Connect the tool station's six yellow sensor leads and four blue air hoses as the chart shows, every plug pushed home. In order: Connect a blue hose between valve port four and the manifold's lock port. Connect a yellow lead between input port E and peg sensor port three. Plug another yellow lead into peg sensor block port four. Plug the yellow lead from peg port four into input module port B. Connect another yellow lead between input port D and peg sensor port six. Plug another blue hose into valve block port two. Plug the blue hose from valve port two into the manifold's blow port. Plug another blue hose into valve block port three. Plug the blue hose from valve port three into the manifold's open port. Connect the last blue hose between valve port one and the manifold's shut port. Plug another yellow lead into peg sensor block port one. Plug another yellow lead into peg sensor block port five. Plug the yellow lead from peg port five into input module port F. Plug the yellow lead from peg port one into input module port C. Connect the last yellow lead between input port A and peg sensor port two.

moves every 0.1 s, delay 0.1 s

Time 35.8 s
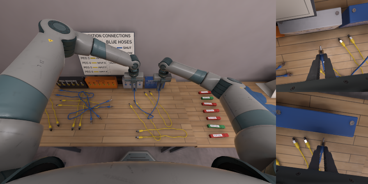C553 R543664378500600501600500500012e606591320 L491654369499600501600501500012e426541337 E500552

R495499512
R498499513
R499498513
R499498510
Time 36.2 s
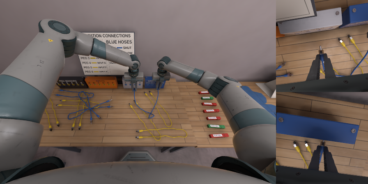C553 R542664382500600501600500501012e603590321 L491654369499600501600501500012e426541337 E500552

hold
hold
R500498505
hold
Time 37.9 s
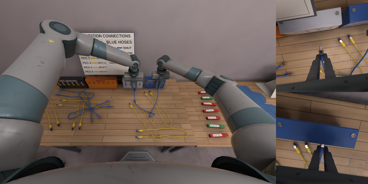C553 R542664384500600497600500500012e600590324 L491654370499600501600501500012e426541338 E500552

hold
R499498502
R499497497
R499497495504500500500
R499496495504500500500
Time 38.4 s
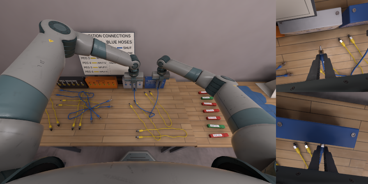C553 R542664383500600500600500500012e602590322 L491654369499600501600501500012e426541337 E500552

R500497496
R500497500
R500498504
R499499508
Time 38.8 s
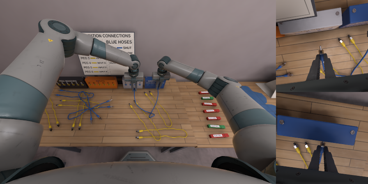C553 R542663383500600503600500500012e603590321 L491653369499600501600501500012e426541337 E500552

hold
hold
hold
hold
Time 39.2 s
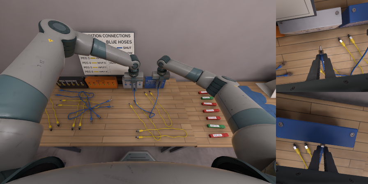C553 R542664384500600502600500500012e601590322 L491654369499600501600501500012e426541337 E500552

hold
R499497501
R499497503
R499498507500499500500
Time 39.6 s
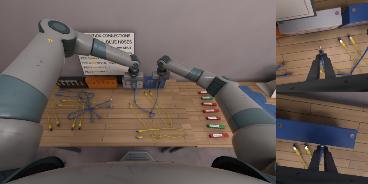C553 R542664384500600502600500500012e601590322 L491653369499600501600501500012e426541337 E500552

R499498511
R499498515500500500500
R499499515
hold
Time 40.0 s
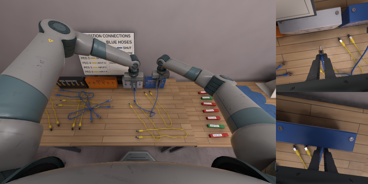C553 R542664388501600499600499500012e598590325 L491653369499600502600501500012e426541338 E500552

R500499508
R500499501
R500499497
hold
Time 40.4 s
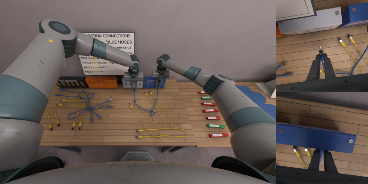C553 R542664387501600500600499500012e599590324 L491654369499600501600501500012e426541337 E500552

R499499497
hold
hold
hold
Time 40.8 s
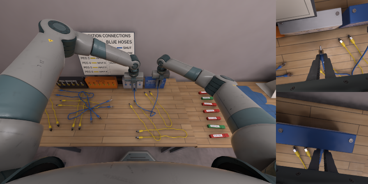C553 R542664386500600501600500500012e600590323 L491654369499600501600501500012e426541337 E500552

R499498497500500500518 L509500504
R501497495 L518502510500500499500
R508488487e513492497 L519511516
R517478476e527489491 L514521519
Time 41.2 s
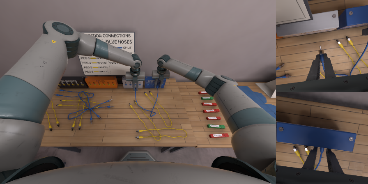C553 R543663385500600501600500500030e602590322 L496655372500600501600500500012e430543338 E500552

R525467465499500500500 L514527517
R528464458 L516526513
R533469463 L514518507
R535478473
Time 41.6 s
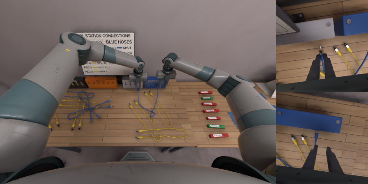C553 R552652373500600501600500500030e615585316 L501663377500600501600500500012e437552338 E500552

R526488485
hold
R503498497
hold
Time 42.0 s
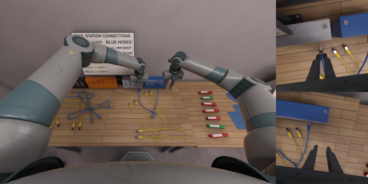C553 R558650370500600501600500500030e621584313 L501664378500600501600500500012e437553338 E500552

hold
hold
hold
hold
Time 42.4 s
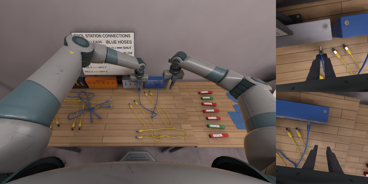C553 R559650370500600500600500500030e621583313 L501664377500600501600500500012e438553338 E500552

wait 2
L502498503
L504498507
L504499511
L502499514
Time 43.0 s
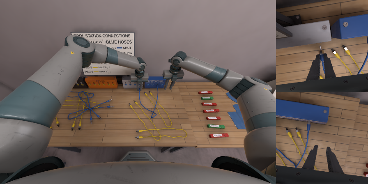C553 R559650370500600500600500500030e621583313 L502664379500600501600500500012e439554338 E500552

L500499516
L499499517500500500500e512510499
L499499517e513510499
L500498520e515509499
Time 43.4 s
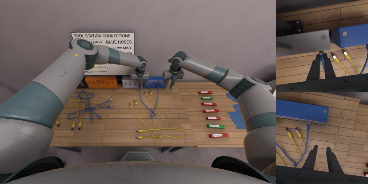C553 R559650370500600500600500500030e621584313 L503664384500600500600500500012e443557338 E500552

L500499516
hold
L499499507
L499499498
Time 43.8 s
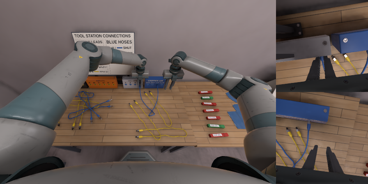C553 R559649371500600500600500500030e621584314 L503664387500600498600500500012e445559339 E500552

L499499497
hold
hold
hold
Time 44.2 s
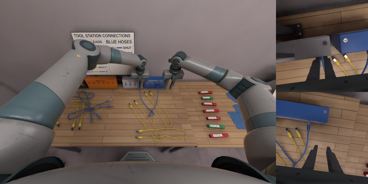C553 R559650370500600500600500500030e621583312 L503664386500600500600500500012e443557338 E500552

L500498498
hold
L500498498500500500518
hold
